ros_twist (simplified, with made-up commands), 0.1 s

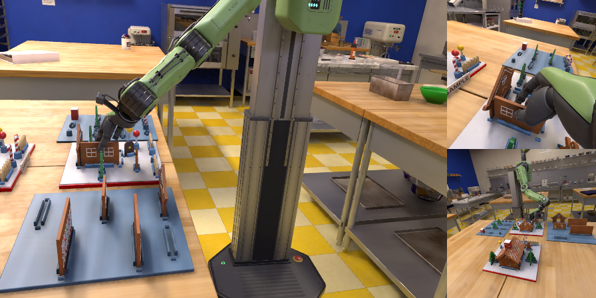R 299 -652 76, -2 -42 -91, -99 -10 7, 1, tips 15 38 124, 24 55 125, 3 53 125, -10 43 56. Base. Camera 1306 -520 471, -91 19 -36, 18 98 8

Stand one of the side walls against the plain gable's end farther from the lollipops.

twist: {linear: {x: -0.003, y: 0.000, z: -0.022}, angular: {x: 0.01, y: -0.02, z: 0.00}}
gripper: {position: 0.000}
thumb: {thumb_x: 0.000, thumb_y: 0.000, thumb_z: 0.000}
index: {index_x: 0.000, index_y: 0.000, index_z: 0.000}
middle: {middle_x: 0.005, middle_y: 0.017, middle_z: 0.009}
ring: {ring_x: 0.000, ring_y: 0.000, ring_z: 0.000}
cmd_vel: {linear: {x: 0.000, y: 0.000}, angular: {z: 0.00}}
